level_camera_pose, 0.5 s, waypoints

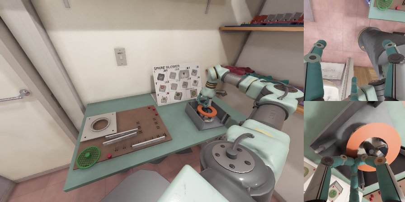R 364 447 562, 1 100 0, -82 1 -58, 0, tips 0 -8 133, 6 4 133, -6 3 134. L -396 181 -46, 0 100 0, 58 0 81, 142, tips 0 82 147, 71 -41 147, -71 -41 147. Base. Head -42 36. Camera 528, 0 59 81, 100 0 0
R591612390501600500418501442000t500500500i500500500m500500500 L401545239500600500558500581142t500500500i500500500m500500500 B500500500 E500500

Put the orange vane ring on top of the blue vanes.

R591605390501600500418501442015t500488500i512506499m488506499
